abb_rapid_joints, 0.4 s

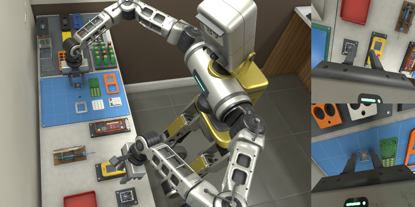R joints 100 53 -120 80 -80 70 -62, 499 -360 17, 0 0 -100, -100 8 0, 42. L joints 101 49 -104 122 -106 74 -109, 438 164 94, 34 -3 -94, -8 -100 0, 40. Torso joints 348. Base. Camera 572 534 1006, -30 -54 -78, -93 34 12
T_ROB_R: MoveAbsJ [99.9,53.1,-119.6,79.9,-79.8,69.9,-61.8], vmax, fine, tool0;
T_ROB_R: g_MoveTo 41.5;
T_ROB_L: MoveAbsJ [100.7,48.9,-104.0,121.5,-106.2,74.0,-108.9], vmax, fine, tool0;
T_ROB_L: g_MoveTo 40.0;
Set_torso [348.3];
Set_base [0.0,0.0,0.0];

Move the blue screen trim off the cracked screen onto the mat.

T_ROB_R: MoveAbsJ [100.1,53.5,-119.5,79.7,-79.7,70.2,-62.3], vmax, fine, tool0;
T_ROB_R: g_MoveTo 21.5;
